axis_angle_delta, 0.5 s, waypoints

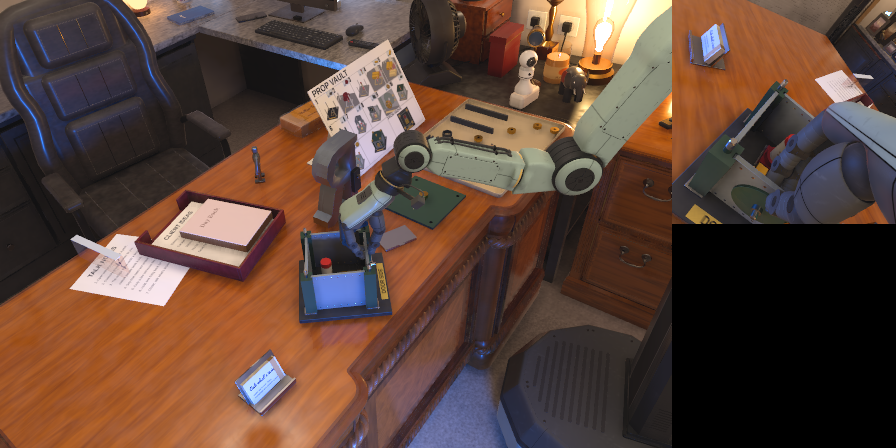R 636 279 124, -5 -2 -100, 87 50 -5, 1, tips 21 45 148, 31 65 150, 10 64 149, -14 51 68. Base. Camera 272 1117 983, 35 -68 -65, -91 -40 -8

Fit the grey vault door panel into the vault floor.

position: 0.0 -0.1 0.1; rotation: -0.68 0.35 -0.65 0.1; gripper: 1.0; thumb: 0.0 -0.7 0.0; index: 0.0 0.7 0.0; middle: 0.0 0.7 0.0; ring: 0.0 0.0 0.1
base: 0.0 0.0 0.0
